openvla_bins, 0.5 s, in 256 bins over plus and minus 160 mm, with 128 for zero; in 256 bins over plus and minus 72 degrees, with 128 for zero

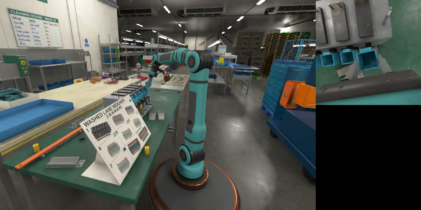R -81 -203 1397, -35 85 38, 18 -34 92, 49. Base. Camera 531, 2 -94 -34

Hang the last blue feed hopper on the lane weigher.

128 132 130 128 130 129 91 128 128 128
